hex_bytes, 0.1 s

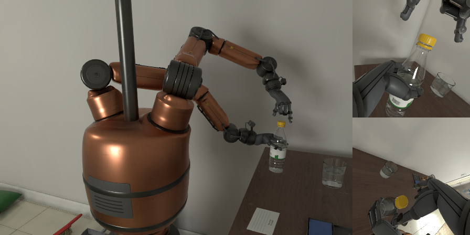R 416 382 1193, 0 100 0, 35 0 -94, 60, tips 12 -10 103, 12 88 104, 5 36 62, -8 34 55. L 420 504 1181, 70 34 -63, -67 1 -74, 41, tips 13 -16 104, 18 -69 105, 3 -69 105, -10 -73 102. Camera 617, -1 30 95, 100 3 0

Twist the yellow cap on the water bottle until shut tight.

7FE8037FB8017FD7ED408800800800800800800800800800800800800800800800800800800AC7800800800800800800800800800800800800
